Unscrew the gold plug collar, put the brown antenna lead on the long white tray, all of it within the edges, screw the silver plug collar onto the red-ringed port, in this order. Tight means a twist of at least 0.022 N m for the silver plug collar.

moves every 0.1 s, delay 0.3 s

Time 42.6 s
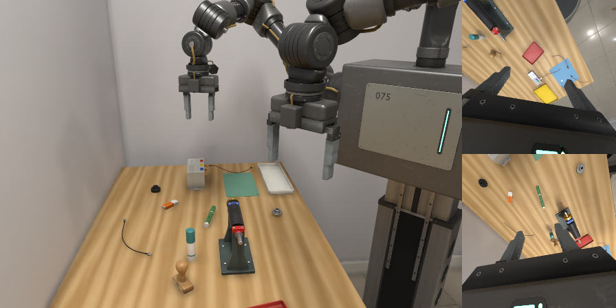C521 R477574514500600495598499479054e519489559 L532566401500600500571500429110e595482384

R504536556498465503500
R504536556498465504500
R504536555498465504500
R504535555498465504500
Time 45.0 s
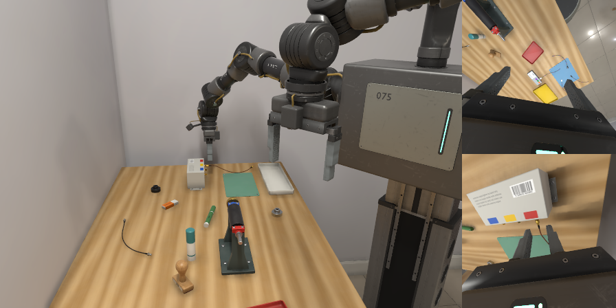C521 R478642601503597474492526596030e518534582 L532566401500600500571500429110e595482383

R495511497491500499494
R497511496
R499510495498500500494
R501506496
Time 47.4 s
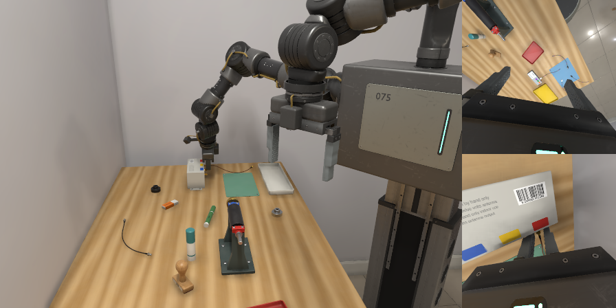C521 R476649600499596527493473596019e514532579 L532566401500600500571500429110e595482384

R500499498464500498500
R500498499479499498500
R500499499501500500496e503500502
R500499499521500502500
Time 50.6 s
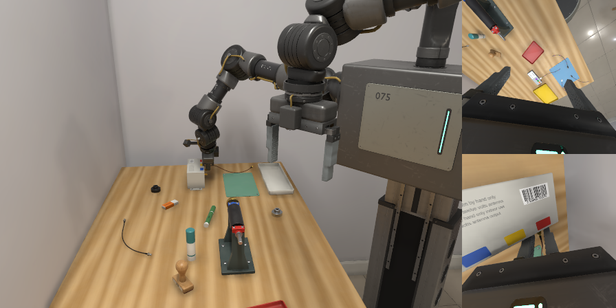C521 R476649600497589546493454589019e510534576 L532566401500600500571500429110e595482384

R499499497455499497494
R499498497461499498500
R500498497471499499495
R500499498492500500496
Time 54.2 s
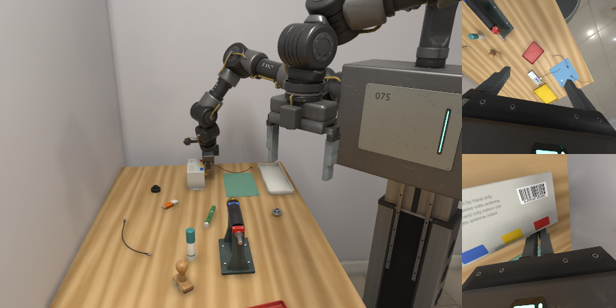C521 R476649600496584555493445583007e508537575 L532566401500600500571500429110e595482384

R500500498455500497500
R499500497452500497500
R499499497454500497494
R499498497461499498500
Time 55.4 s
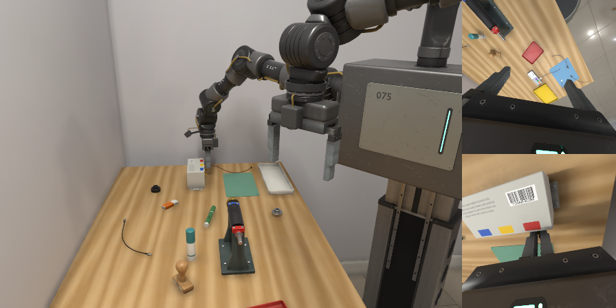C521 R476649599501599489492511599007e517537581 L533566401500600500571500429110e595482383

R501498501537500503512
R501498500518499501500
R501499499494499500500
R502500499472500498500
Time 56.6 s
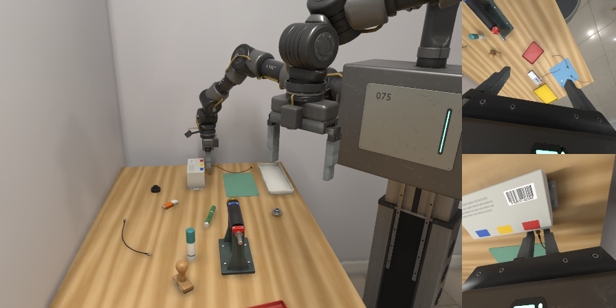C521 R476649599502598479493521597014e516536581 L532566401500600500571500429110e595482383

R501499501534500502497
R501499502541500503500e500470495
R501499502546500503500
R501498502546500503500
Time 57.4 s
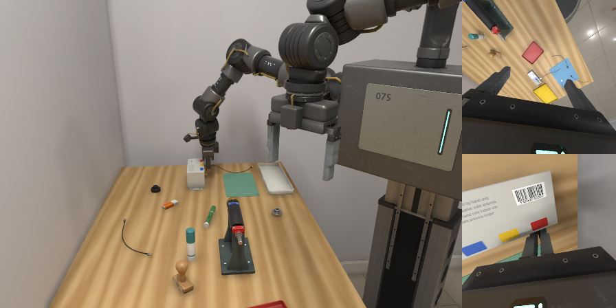C521 R476649600498592540493460591007e512532577 L532566401500600500571500429110e595482384

R502499499466501497500e526479516
R501500498456500496500
R499501497452500497500
R499500498452499497494
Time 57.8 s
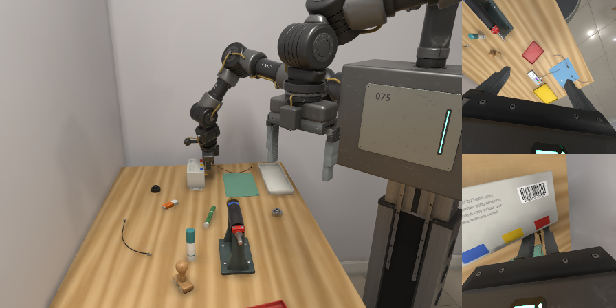C521 R476649600497590544493455589019e509534575 L532566401500600500571500429110e595482384

R499499497459499498500
R500498498466499498500
R500498498483500499495
R500498499504500500500
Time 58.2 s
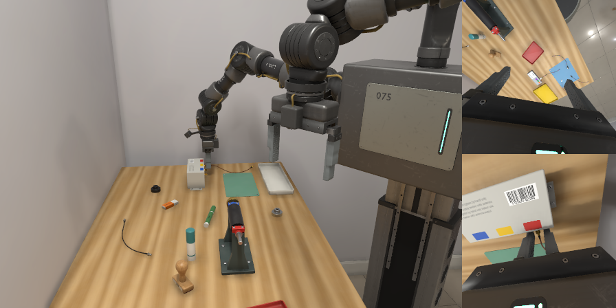C521 R476649599502599486492514599019e516534580 L532566401500600500571500429110e595482383

R501499501522500502497
R500500502534500503500
R500499502541500503500e498472494
R501499502545500503500
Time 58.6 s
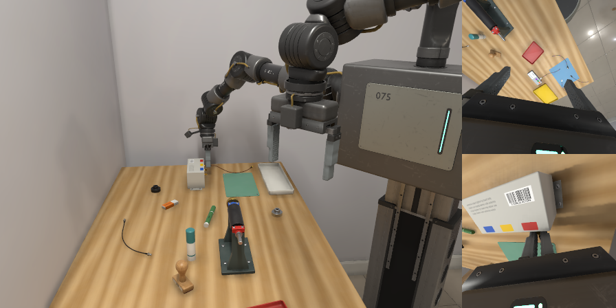C521 R476649599502597477492523597007e515537580 L532566401500600500571500429110e595482383

R501499502545500503500
R501498501540499503500
R500498500529499502512
R500499499505500500500
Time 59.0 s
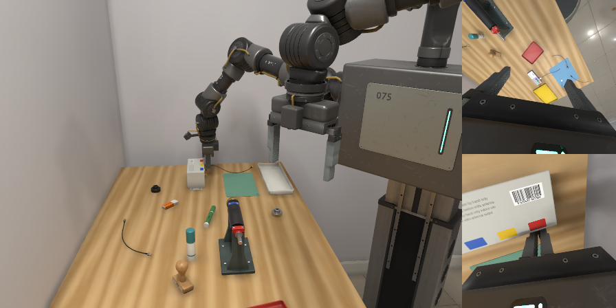C521 R476649600498594534493466594007e511531577 L532566401500600500571500429110e595482383

R501500498483500499500
R502499500465500497500
R501500498456500497500
R499499498452500497500e519503514
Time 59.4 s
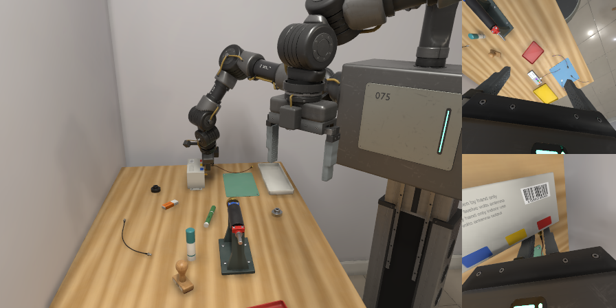C521 R476649600497585552493448585019e506536574 L532566401500600500571500429110e595482384

R499500497453500497494
R499499497460499498500
R500498498468499498495
R500498498484499499496
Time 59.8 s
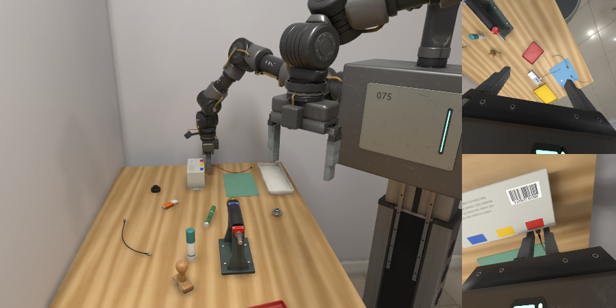C521 R476649599501600500492500600019e514531578 L533566401500600500571500429110e595482383

R500499499503500500497
R501499501519500502500
R501500502531500503497e501465496
R501500502539500503500
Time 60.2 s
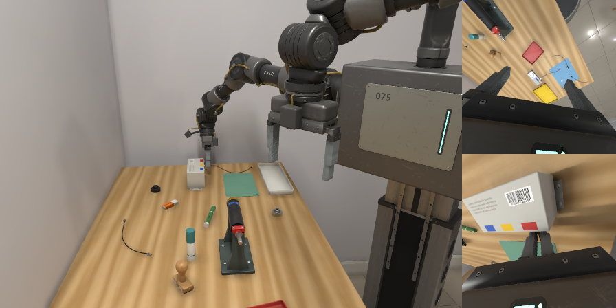C521 R476649599503595468492532594007e515541580 L532566401500600500571500429110e595482383

R501500502545500503500
R501499502545500503500
R501499501541500503500
R501498501534500503500
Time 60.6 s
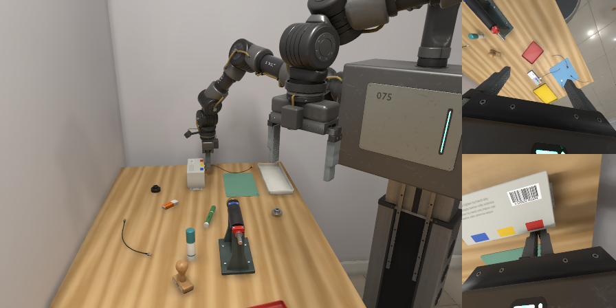C521 R476649599499600508492492599007e514531579 L533566400500600500571500429110e595482383

R501499500521499502500
R501499500
hold
hold
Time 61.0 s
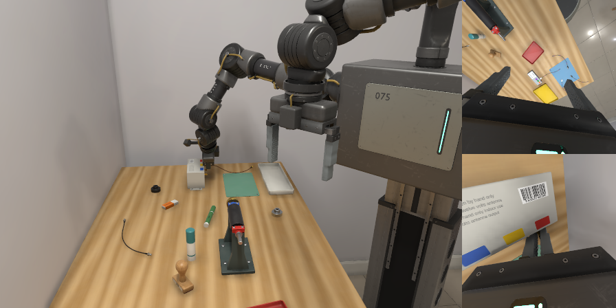C521 R476649600495582557493443582007e507535574 L532566401500600500571500429110e595482384

hold
R501500499489501498512
R501500499476501497500
R502501498463500497500e526473515
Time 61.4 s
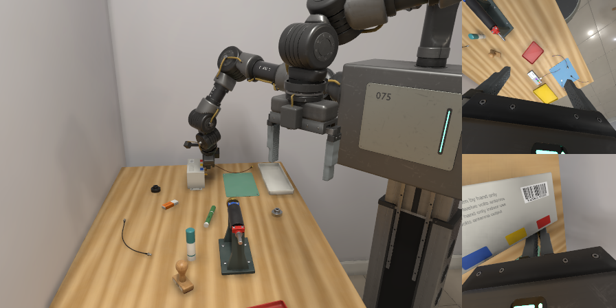C521 R476649600494580560493440580007e505538572 L532566401500600500571500429110e595482383

R501500498458500497500
R499500498454500497500
R498499497454500497494
R499498498460500498500
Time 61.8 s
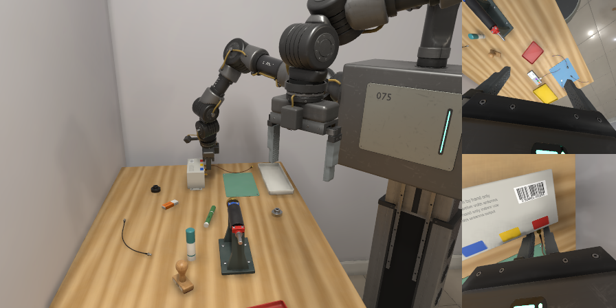C521 R477649600498595531492469595019e510531575 L532566401500600500571500429110e595482383

R500498498468499498494
R501499498480499499496
R500499499498500500497
R500500501513501501497e501480498
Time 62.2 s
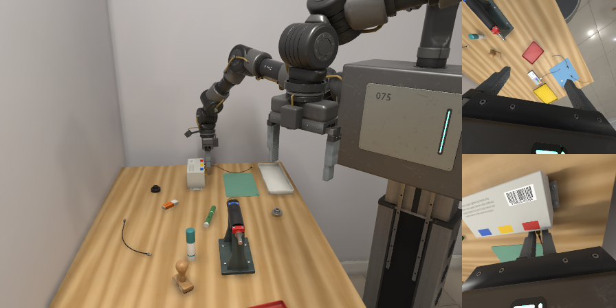C521 R476649599502597476493524597010e514535579 L532566401500600500571500429110e595482383

R500500501527500502500
R500500501537500503500
R500500502544500503500
R500500502547500503500e487493489
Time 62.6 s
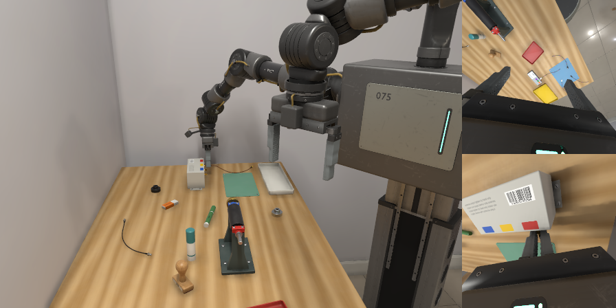C521 R476649599502598480492520598007e514536579 L533566401500600500571500429110e595482384

R500499502543499503500
R500499501537499503500
R500499500520499502512
R500500499496500500500
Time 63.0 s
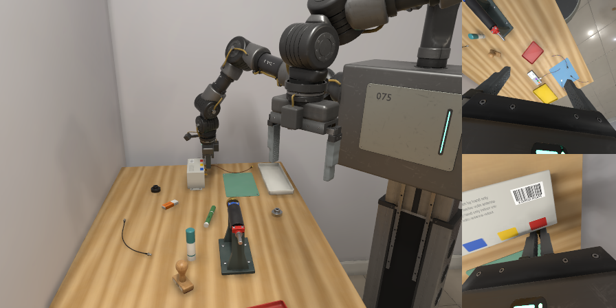C521 R476649600498594533493467594007e511529576 L532566401500600500571500429110e595482384

R501501499474500498500
R501501498460500497500
R500500498453500497500
R499500498450500497500
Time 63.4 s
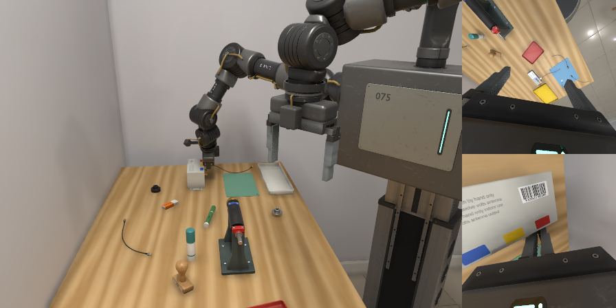C521 R476649600496587549493451587015e506535573 L532566401500600500571500429110e595482384

R499498498457499497494
R500498498467499498500
R500498497475499498500
R501499498486500499496
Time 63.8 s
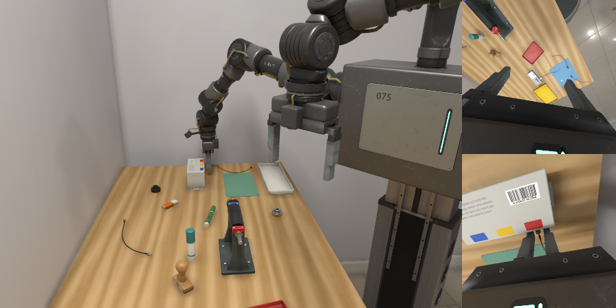C521 R476649599501599486492514599019e513534578 L532566401500600500571500429110e595482383

R500499499501500500500
R501500501514500501497e501478498
R500500501524500502500
R500500501535500503500
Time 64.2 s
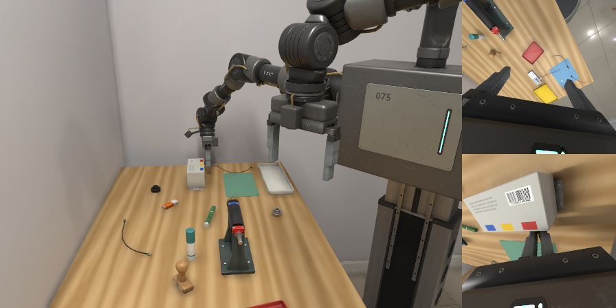C521 R476649599503593465492536593008e514542580 L532566401500600500571500429110e595482383

R500500502543500503500
R501500502546500503500
R500499502543500503500
R501499501538499503500
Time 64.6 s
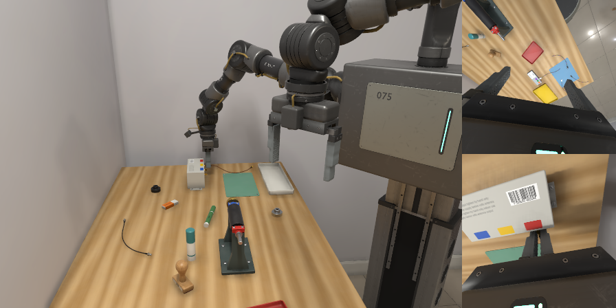C521 R476649599500600509492491599007e513530577 L533566401500600500571500429110e595482383

R500499500522499502512
R500500499499500500500
R501501499476501498500
R501500499461501497500
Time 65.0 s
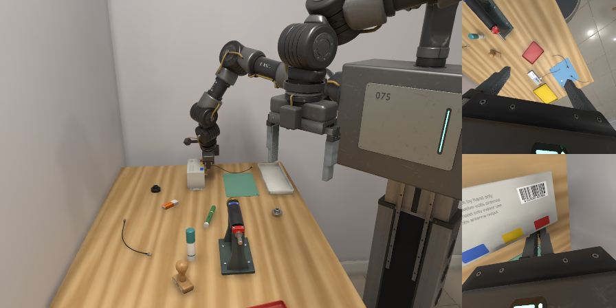C521 R476649600496585553493447584007e507533573 L532566401500600500571500429110e595482383

R500500498454500497500e522489514
R499499497451500497500
R499499497455499498494
R500498498465499498500
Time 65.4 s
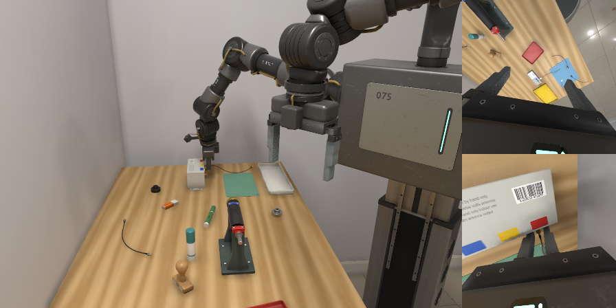C521 R477649600499597526493474596019e509530575 L532566401500600500571500429110e595482383

R501498498474499498500
R501498498483500499500
R501499499496500500496
R500500500510500501500
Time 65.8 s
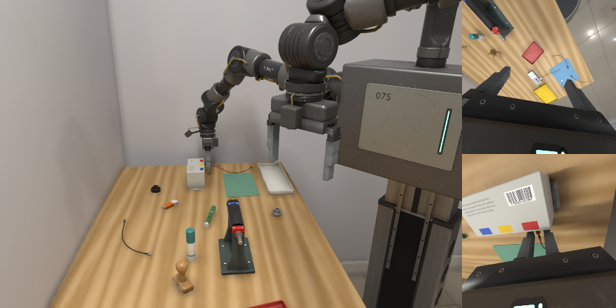C521 R476649599502596474492526596013e513536579 L532566401500600500571500429110e595482383

R500500501519500501497
R500500501528500502500e496466492
R500500501537500503500
R500500502545500503500
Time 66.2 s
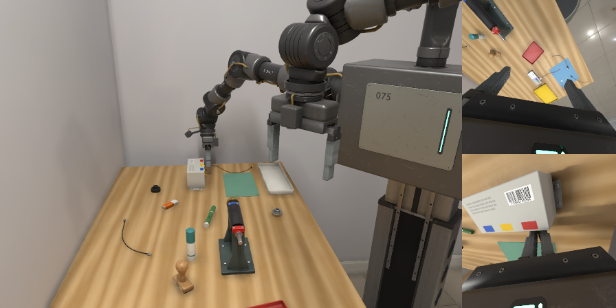C521 R476649599502597476492524597007e513537579 L532566401500600500571500429110e595482383

R500500502547500503500
R500499502543499503500
R500499501537499503500
R501499500524499502500
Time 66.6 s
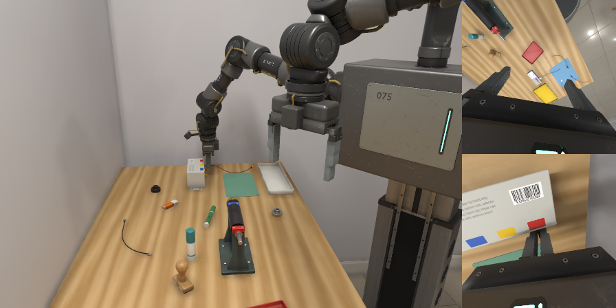C521 R476649600499597523493477597007e511528576 L533566401500600500571500429110e595482383

R503499500
R503499500502500501500
R503500500
hold
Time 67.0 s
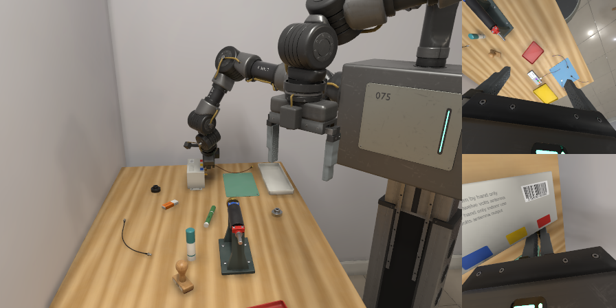C521 R476648600495578563493437578007e503538571 L532566401500600500571500429110e595482383

hold
hold
hold
R509499500500500499500
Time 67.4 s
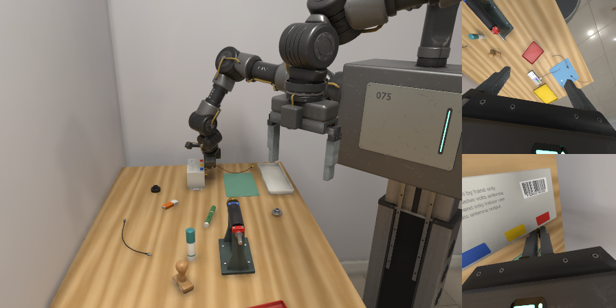C521 R477648600494578563493437578007e503538571 L532566401500600500571500429110e595482383

R519495501499498497500
R530483500496492491500
R535468500492486484500e525454510
R538454498488479477500
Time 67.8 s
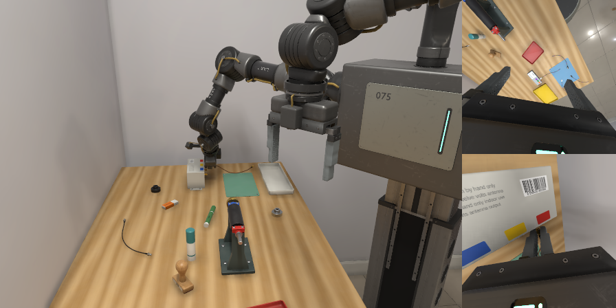C521 R480648600495578562492438578007e503536571 L532566401500600500571500429110e595482383

R538447497485475474500
R538444497484472473500
R538443496482470474500
R538444496480469475500e544443491
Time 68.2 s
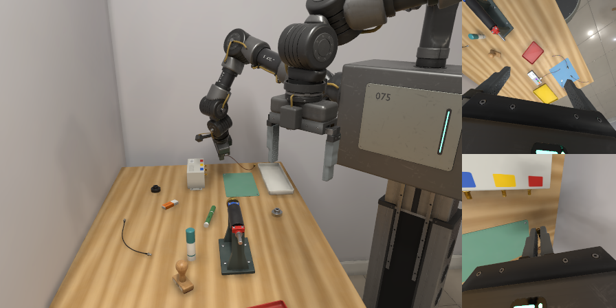C521 R492636600501585553464451579007e510523573 L532566401500600500571500429110e595482384

R541446496479468476500e542450489
R550459495478467478500
R560472494476467480500
R563483493476469482500
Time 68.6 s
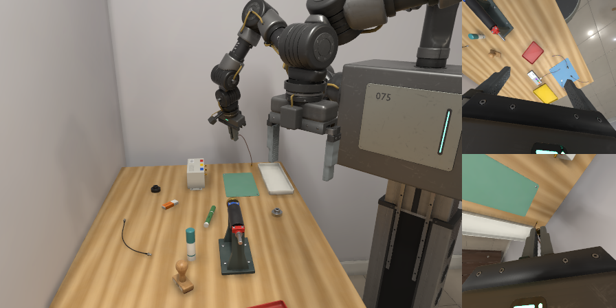C521 R508612599516593533420492560007e530494571 L532566401500600500571500429110e595482384

R558487493477472485500
R548490494480476489500
R538492495484481492500e508492494
R528494496488486494500e496493491
